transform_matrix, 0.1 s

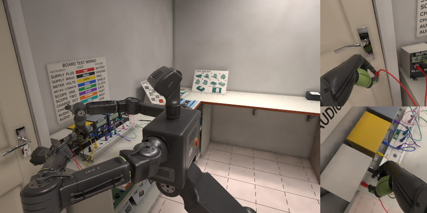R 624 21 109, 31 52 -80, 4 -85 -53, 12, tips 15 28 124, 15 67 125, 6 43 74, -10 40 66, -22 39 59. L 568 236 140, 50 -34 -80, -86 -27 -43, 1, tips 15 -35 125, 16 -55 126, 6 -45 63, -10 -43 56, -22 -42 51. Base. Camera -261 756 665, 39 -86 -32, -91 -41 -2
right matrix: 0.952 0.039 0.305 0.624 -0.131 -0.845 0.518 0.021 0.278 -0.533 -0.799 0.109; gripper: 0.012; thumb: 0.015 0.028 0.124; index: 0.015 0.067 0.125; middle: 0.006 0.043 0.074; ring: -0.010 0.040 0.066; little: -0.022 0.039 0.059
left matrix: 0.070 -0.863 0.500 0.568 -0.902 -0.269 -0.339 0.236 0.427 -0.427 -0.797 0.140; gripper: 0.001; thumb: 0.015 -0.035 0.125; index: 0.016 -0.055 0.126; middle: 0.006 -0.045 0.063; ring: -0.010 -0.043 0.056; little: -0.022 -0.042 0.051
base: 0.000 0.000 0.000

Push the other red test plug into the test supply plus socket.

right matrix: 0.955 0.033 0.294 0.613 -0.137 -0.833 0.537 -0.004 0.263 -0.553 -0.791 0.120; middle: 0.006 0.044 0.073
left matrix: 0.140 -0.859 0.493 0.564 -0.862 -0.351 -0.366 0.185 0.488 -0.374 -0.789 0.141; gripper: 0.000; thumb: 0.019 -0.057 0.117; index: 0.020 -0.035 0.117; ring: -0.010 -0.042 0.056
